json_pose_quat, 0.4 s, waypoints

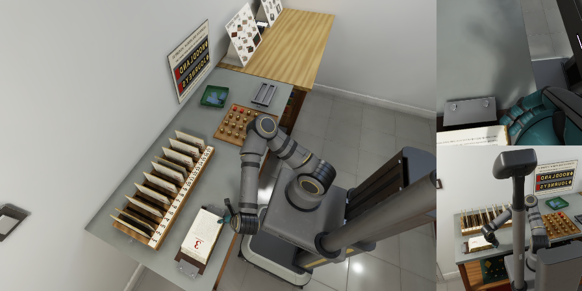R 320 238 52, 70 26 -67, -40 -62 -67, 25, tips 13 22 104, 19 60 106, 3 59 105. Base. Camera 206 451 887, 28 -52 -81, -90 -43 -4
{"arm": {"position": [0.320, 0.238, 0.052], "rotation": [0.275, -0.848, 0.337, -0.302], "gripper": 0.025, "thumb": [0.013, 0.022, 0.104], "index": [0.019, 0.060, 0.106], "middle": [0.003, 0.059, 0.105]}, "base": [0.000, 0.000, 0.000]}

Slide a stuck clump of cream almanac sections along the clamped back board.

{"arm": {"position": [0.322, 0.244, 0.053], "rotation": [0.235, -0.844, 0.296, -0.381], "gripper": 0.017, "index": [0.017, 0.052, 0.104], "middle": [0.005, 0.051, 0.104]}}
